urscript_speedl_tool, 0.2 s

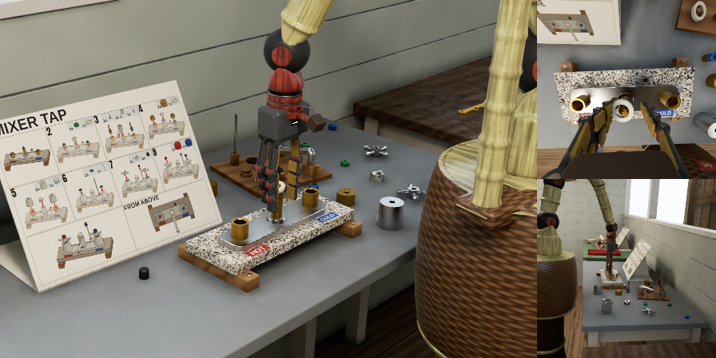R 52 699 1529, 1 100 0, 67 0 74, 57. Base. Camera 810, 2 40 92, 100 -4 0

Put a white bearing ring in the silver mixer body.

speedl(in_tool([0.000, 0.001, 0.004, 0.00, 0.01, 0.00]), a=5)
rq_move(159)
set_base([0.000, 0.000, 0.00])
